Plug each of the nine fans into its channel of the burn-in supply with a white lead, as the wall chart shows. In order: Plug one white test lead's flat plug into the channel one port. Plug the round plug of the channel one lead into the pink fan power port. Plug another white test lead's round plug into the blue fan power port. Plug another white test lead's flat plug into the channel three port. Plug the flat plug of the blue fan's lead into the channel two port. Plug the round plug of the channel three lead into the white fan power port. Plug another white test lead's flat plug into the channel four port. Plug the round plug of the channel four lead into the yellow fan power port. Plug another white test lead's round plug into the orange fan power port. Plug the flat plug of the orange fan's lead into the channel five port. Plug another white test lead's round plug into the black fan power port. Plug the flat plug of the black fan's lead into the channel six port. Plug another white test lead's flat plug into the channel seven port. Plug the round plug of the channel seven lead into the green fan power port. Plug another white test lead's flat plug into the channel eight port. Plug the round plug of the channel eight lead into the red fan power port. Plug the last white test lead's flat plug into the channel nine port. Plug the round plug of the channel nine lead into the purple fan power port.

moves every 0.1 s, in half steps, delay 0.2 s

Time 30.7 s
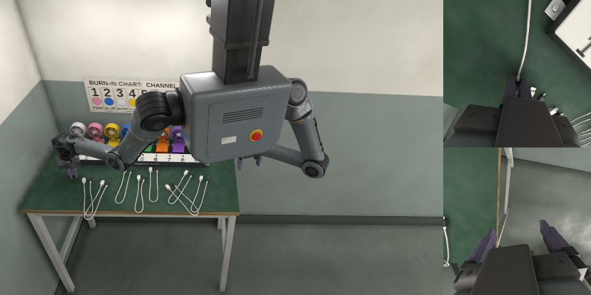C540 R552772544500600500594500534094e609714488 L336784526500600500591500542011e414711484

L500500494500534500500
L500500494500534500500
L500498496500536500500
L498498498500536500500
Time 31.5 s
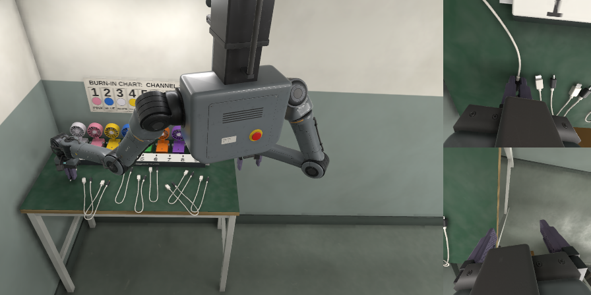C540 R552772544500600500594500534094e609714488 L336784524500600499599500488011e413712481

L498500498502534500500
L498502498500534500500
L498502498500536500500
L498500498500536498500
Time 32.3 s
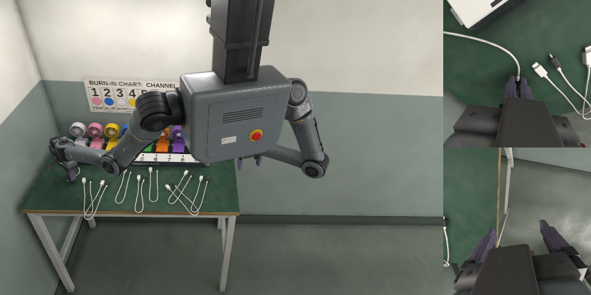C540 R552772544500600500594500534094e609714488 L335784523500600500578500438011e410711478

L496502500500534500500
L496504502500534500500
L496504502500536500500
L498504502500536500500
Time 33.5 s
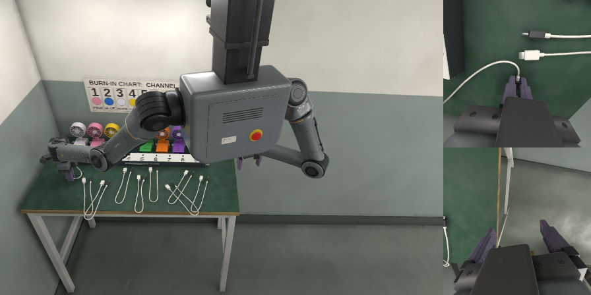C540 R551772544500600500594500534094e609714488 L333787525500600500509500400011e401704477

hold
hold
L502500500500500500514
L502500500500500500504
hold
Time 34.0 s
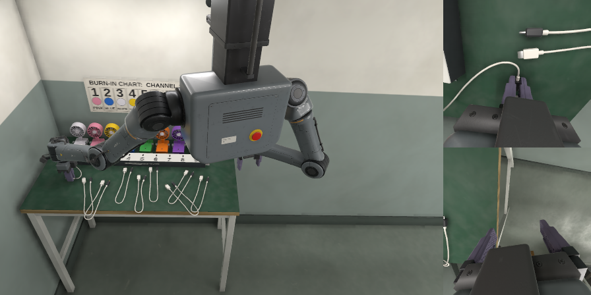C540 R552772544500600500594500534094e609714488 L333787525500600500505500400011e400704478

hold
hold
hold
hold
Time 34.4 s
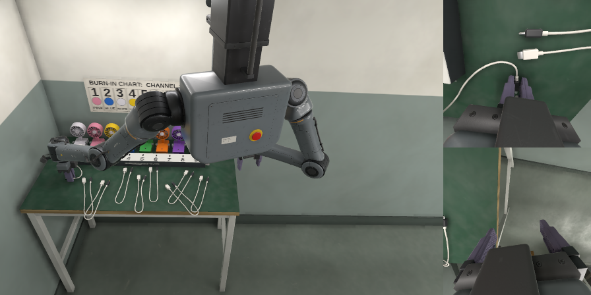C540 R552772544500600500594500534094e609714488 L333787525500600500505500400015e400704478

L496498498499500516500
L494496498499500532500
L500498498497500536500
L496496500497500536500
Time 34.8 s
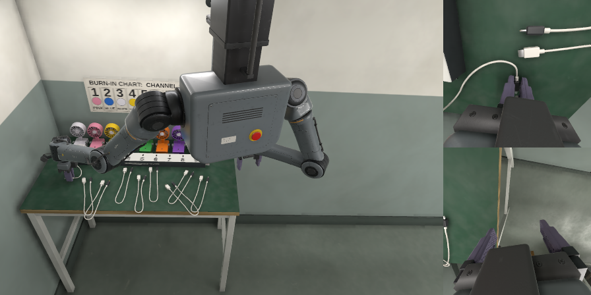C540 R551772544500600500594500534094e609714488 L332787525491600499505500400015e402706475

L494494502499500536500
L496494500499500536500
L498498500499500536500
L498498502499500536500
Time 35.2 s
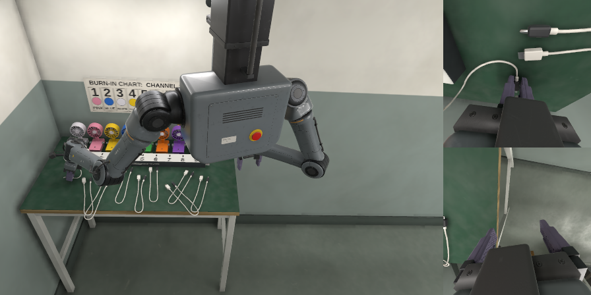C540 R551772544500600500594500534094e609714488 L331786525467594498505500400015e407711462

L498496502499502536500
L498496500497502536500
L498498498497500536500e474480499
L498500500499500538500
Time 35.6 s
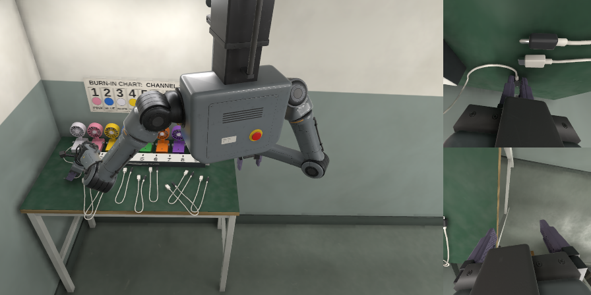C540 R552772544500600500594500534094e609714488 L331785525440580497504500400015e403708452

L500500500499500538500
L498498498497500534500
L498496498499500520500
L500498500500500508500
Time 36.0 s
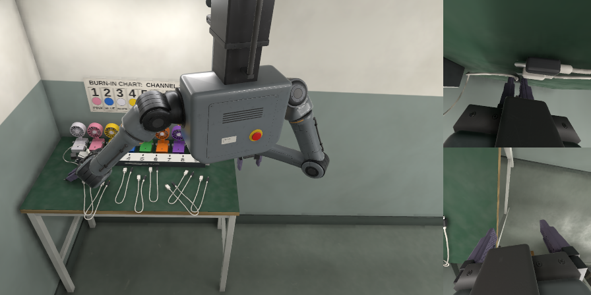C540 R552772544500600500594500534094e609714488 L331785525420560496504500400015e397703455

hold
hold
L498500500500488498504
L494500498500478498500
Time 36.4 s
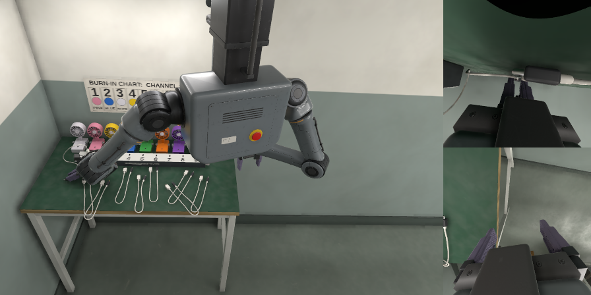C540 R552772544500600500594500534094e609714488 L330784525416554496504500400015e396703458

L494500500500476500500
L494500496498474500500
L494500496500474500500
L496498498500478500500
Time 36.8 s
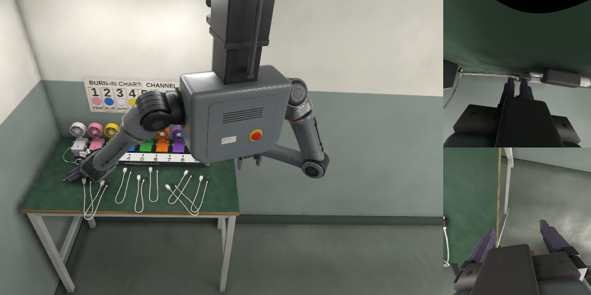C540 R552772544500600500594500534094e609714488 L329784525418555483520500402015e399705463

L498498500500486500500
hold
hold
hold
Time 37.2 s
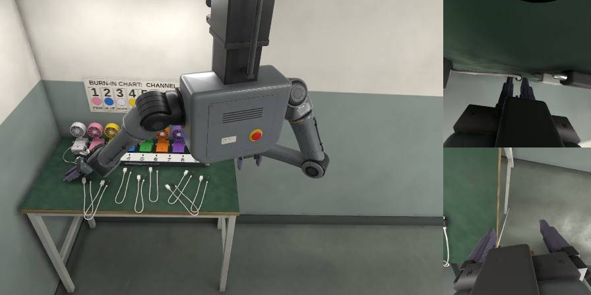C540 R552772544500600500594500534094e609714488 L328784524421555472533500406019e401706471

L500500500
hold
hold
L500500500500500500481
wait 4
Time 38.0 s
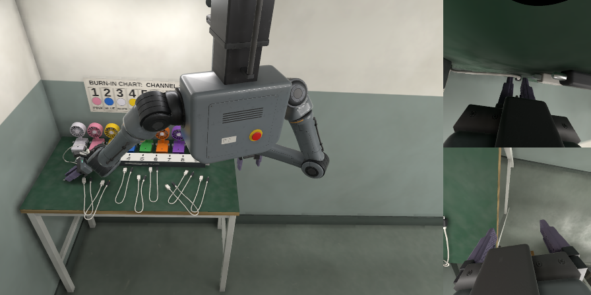C540 R552772544500600500594500534094e609714488 L328784524421555472533500406019e401706471

hold
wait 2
L498490500502498492500
L496478502505494484500
L494466506509490478500
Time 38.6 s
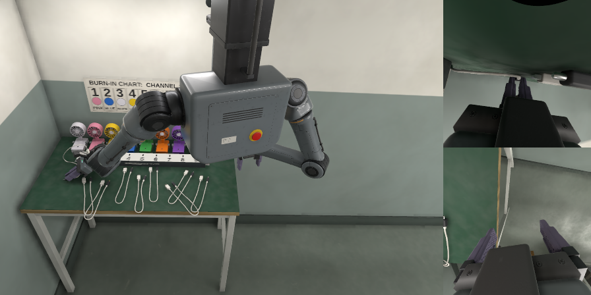C540 R552772544500600500594500534094e609714488 L328784524421555472533500406011e401706471

L496458508511488472500
L498462510513486473500
L500470510515480477500
L505476514517476481500
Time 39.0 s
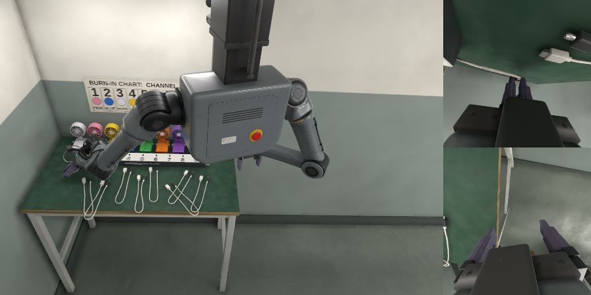C540 R552772544500600500594500534094e609714488 L328777525434569471539500408011e400706466

L505478518517472485500
L503480520518470487500
L503480524518470487500
L503480526518472487500
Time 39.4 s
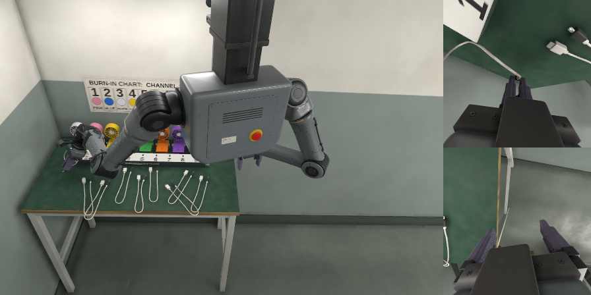C540 R552772544500600500594500534094e609714488 L328771528450582471555504417011e403708470

L505480526518472487500
L505484528517472485500
L503484528517472485500
L503486530518470487500
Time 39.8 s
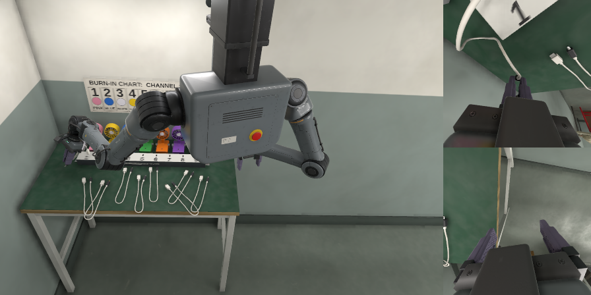C540 R552772544500600500594500534094e609714488 L329767534465590473573508432011e405707480

L503488530518470487500
L505490532518472487500
L503490534518472487500
L503492534517472485500
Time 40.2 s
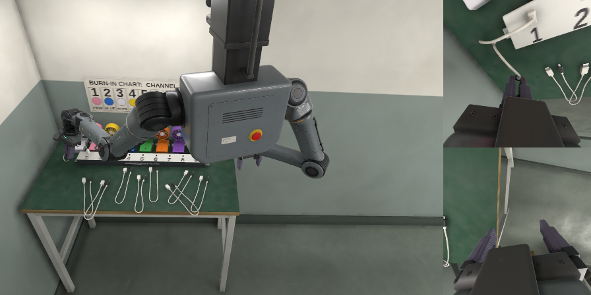C540 R552772544500600500594500534094e609714488 L330764540481596480587508452011e405703490

L503492532518472487500
L503496530518472489500
L503500528518472491500
L503500528520472495500
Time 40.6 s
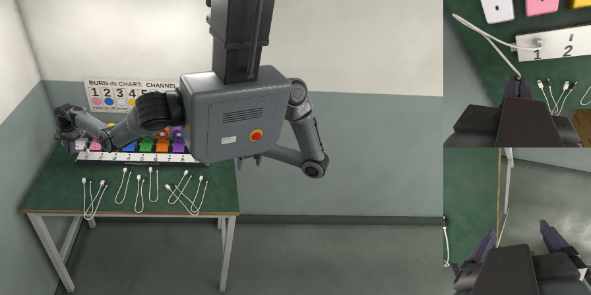C540 R551772544500600500594500534094e609714488 L331762548494599491596503473011e404698498

L503498530522472501500e523506515
L507500528524472505500e533516513
L511502528524472505500e536520511
L513502528522472503500e539520513
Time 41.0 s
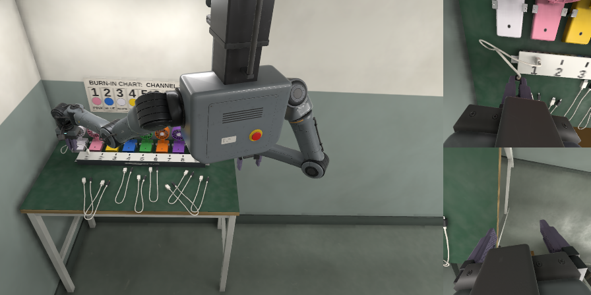C540 R551772544500600500594500534094e609714488 L332762554498600506600502495011e407696503

L513500528522472503500
L515502529522472505500
L517502529522472505500
L517502531522472503500
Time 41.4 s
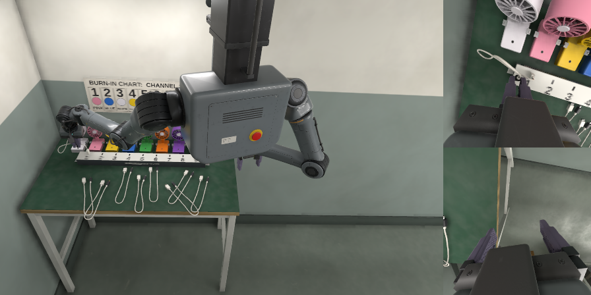C540 R552772543500600500594500534094e609714488 L334762560493597521599504515011e416701506

L517502533522474503500
L519504535520476505500
L523512535518478505500
L528530541516484505500
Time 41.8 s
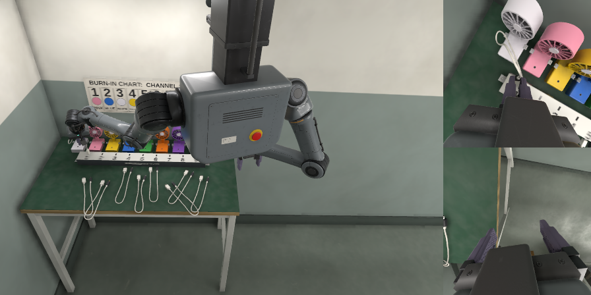C540 R551772544500600500594500534094e609714488 L338763567483591537592502539011e427703511

L532546545512490506500
L529546537508494506500
L523536527506498504500
L513520514
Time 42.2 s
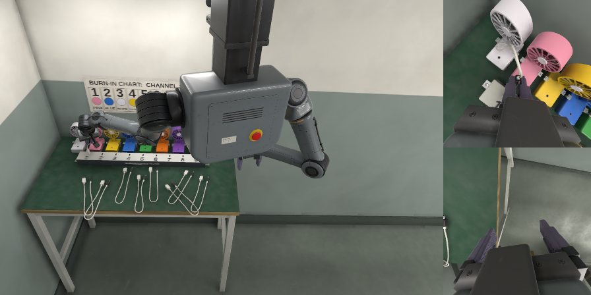C540 R552772544500600500594500534094e609714488 L344769576474586545586500550011e437702515

hold
L500500500500500500500
hold
hold
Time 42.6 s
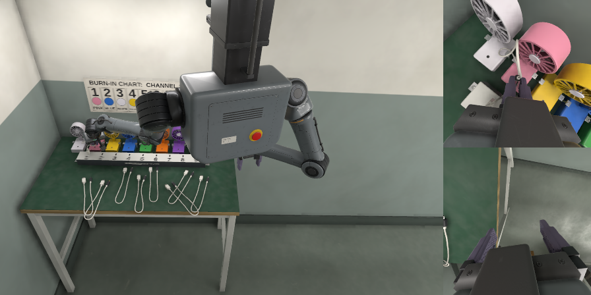C540 R551772544500600500594500534094e609714488 L347774580472584547586500551011e439702516

L500488500
L500476500
L502464500
L504456498
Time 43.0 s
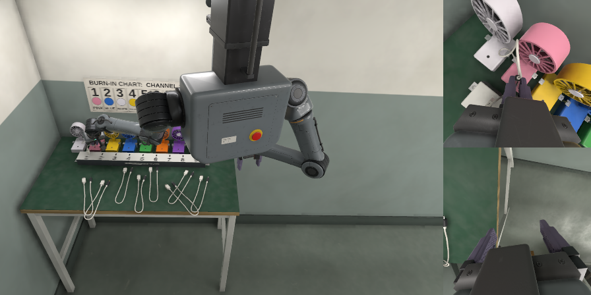C540 R552772544500600500594500534094e609714488 L347773580472584547586500551011e440702516

L504454496e514496507
L506458496
L516462495
L528470495
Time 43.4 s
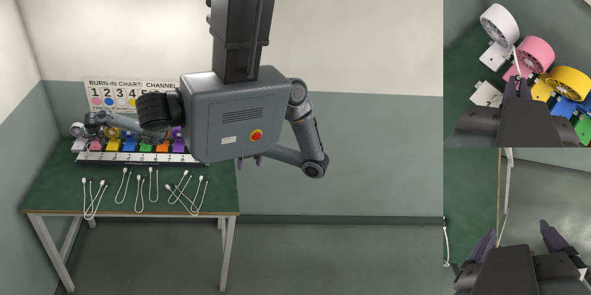C540 R552772544500600500594500534094e609714488 L348764579472584547586500551011e443702517

L530480495
L526486497
hold
L502498500
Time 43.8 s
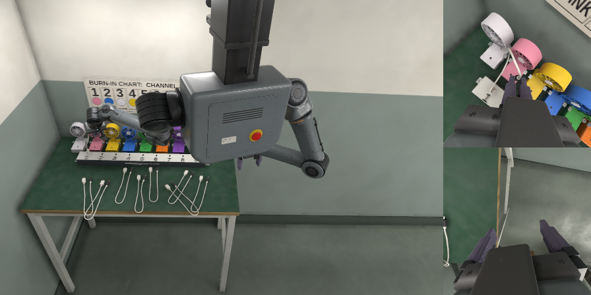C540 R552772544500600500594500534094e609714488 L353757578472584547586500551011e448704516

hold
hold
L506512500
L508526500
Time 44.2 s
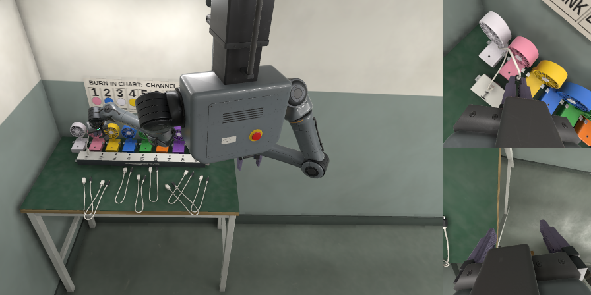C540 R551772544500600500594500534094e609714488 L354756578472584547586500551011e449704516

L508540500
L504548500502498500500
L496552500
L486550503500500502500
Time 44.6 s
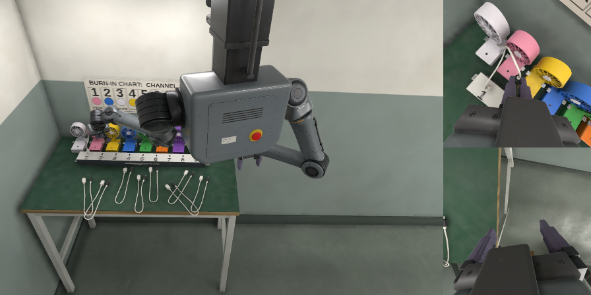C540 R552772544500600500594500534094e609714488 L356761578472584547586500551011e450704516

L474540503
L466530505
L466518505
L472510503
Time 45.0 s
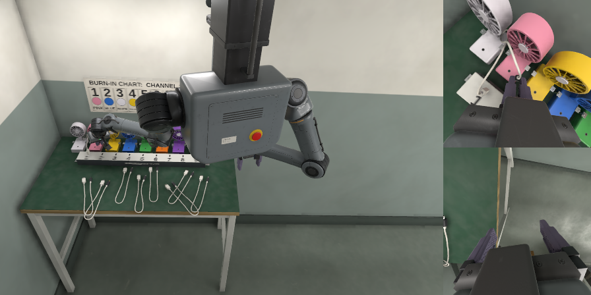C540 R552772544500600500594500534094e609714488 L353772578472584547586500552011e447704515

L484504503
hold
hold
hold
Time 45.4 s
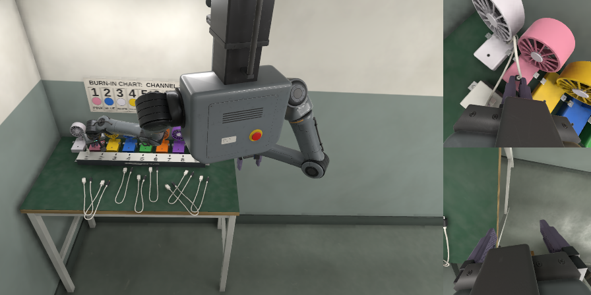C540 R551772544500600500594500534094e609714488 L347775579471584547586500552011e439703515

L500504498
L500506498
L502508498500500498500
L500508500
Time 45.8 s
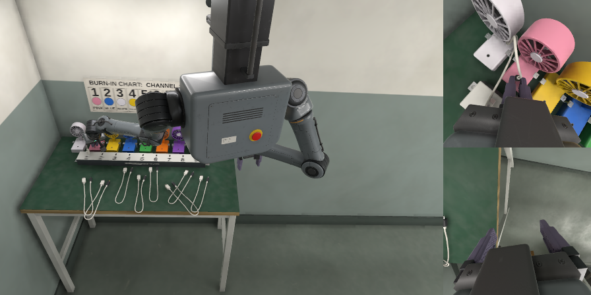C540 R552772544500600500594500534094e609714488 L347775579471584547586500552011e439703515

L500506500
L502508500
hold
hold
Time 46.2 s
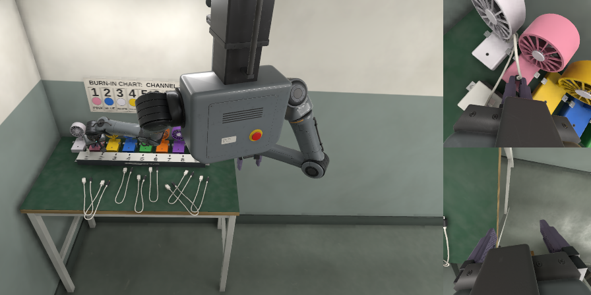C540 R551772544500600500594500534094e609714488 L347777579472584547586499552011e439703515

L500508500
L500512500
L502512500
L502514500
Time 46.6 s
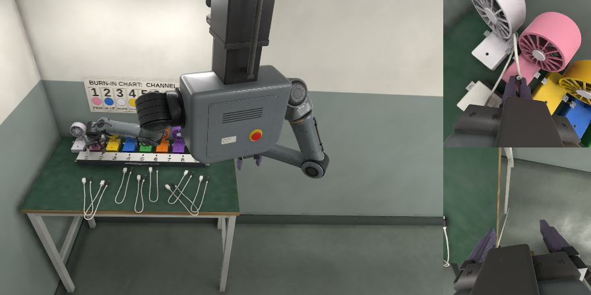C540 R551772544500600500594500534094e609714488 L347778579472584547586499552011e438703515

L502516500
L500518500
hold
hold
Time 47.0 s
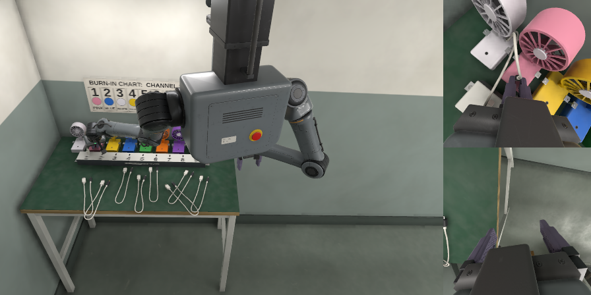C540 R551772544500600500594500534094e609714488 L347779579472583547586500552011e438703515

L502508500
L502504500e498494506
L502500500
L502498500
hold
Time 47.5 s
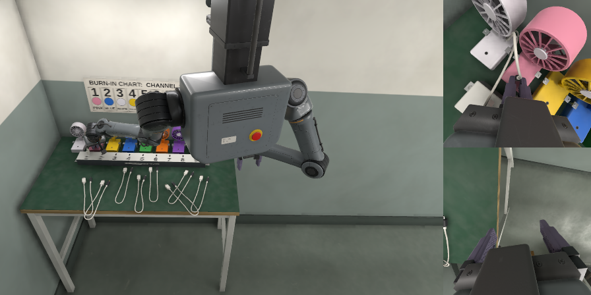C540 R551772544500600500594500534094e609714488 L347779579472584547586500552011e438703515

hold
L502496500500500500514
L502496500500500500513
hold
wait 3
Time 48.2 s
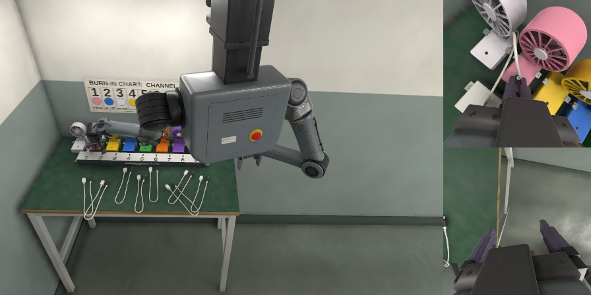C540 R551772544500600500594500534094e609714488 L347779579472584547585500552011e438702515

hold
hold
L502478494
L508452488
L511430484
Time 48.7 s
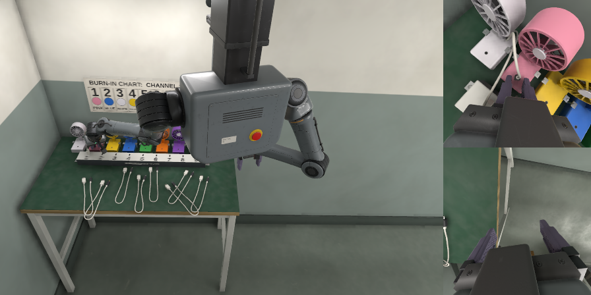C540 R552772544500600500594500534094e609714488 L347778579472584547585500552024e438702516

L513420479
L511440478502496494500
L509472478504490490500
L507492480505484484500
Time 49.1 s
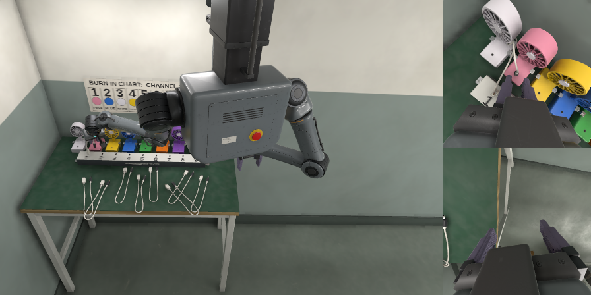C540 R552772544500600500594500534094e609714488 L350764576472584547585500552024e446704515

L505500480507480480500
L501500478507478480500
L503500478507478480500
L505500480507478480500
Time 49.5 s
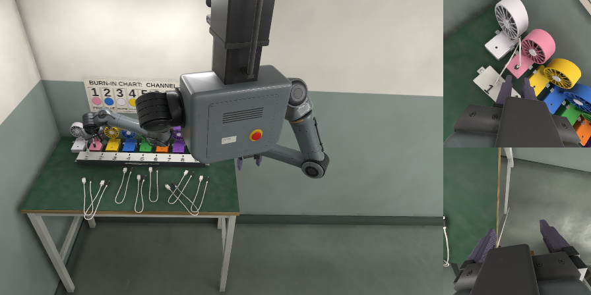C540 R552772544500600500594500534094e609714488 L351761571476585548578488561024e447704516

L505500480507478478500e494488512
L503500480509478480500e492488512
L503498480509478480500
L505502480507478478500
